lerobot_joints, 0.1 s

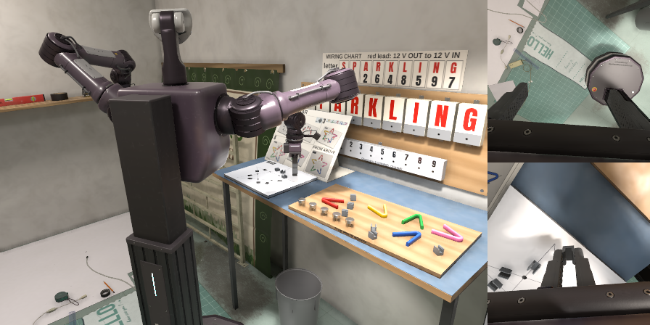R joints 111 51 -120 108 -73 8 38, 456 -262 79, 0 -1 -100, -96 -28 1, 15. L joints 16 135 -18 115 -72 40 108, 327 463 271, 0 0 -100, 0 -100 0, 110. Torso joints 742. Base. Camera -777 -601 571, 86 40 -33, 40 -91 -5
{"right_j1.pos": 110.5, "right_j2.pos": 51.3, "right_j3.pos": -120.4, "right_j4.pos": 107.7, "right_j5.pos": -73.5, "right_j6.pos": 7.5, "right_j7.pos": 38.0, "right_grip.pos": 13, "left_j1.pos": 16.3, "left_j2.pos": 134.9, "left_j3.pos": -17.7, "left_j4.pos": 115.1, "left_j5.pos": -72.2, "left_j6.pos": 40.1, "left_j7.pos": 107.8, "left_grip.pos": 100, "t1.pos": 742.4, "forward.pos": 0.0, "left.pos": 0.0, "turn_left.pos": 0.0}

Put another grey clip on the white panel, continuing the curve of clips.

{"right_j1.pos": 107.4, "right_j2.pos": 44.7, "right_j3.pos": -117.2, "right_j4.pos": 105.5, "right_j5.pos": -72.8, "right_j6.pos": 7.8, "right_j7.pos": 47.2, "right_grip.pos": 0, "left_j1.pos": 16.4, "left_j2.pos": 134.9, "left_j3.pos": -17.7, "left_j4.pos": 115.2, "left_j5.pos": -72.2, "left_j6.pos": 40.1, "left_j7.pos": 107.9, "left_grip.pos": 100, "t1.pos": 742.4, "forward.pos": -0.1, "left.pos": -0.1, "turn_left.pos": 0.0}
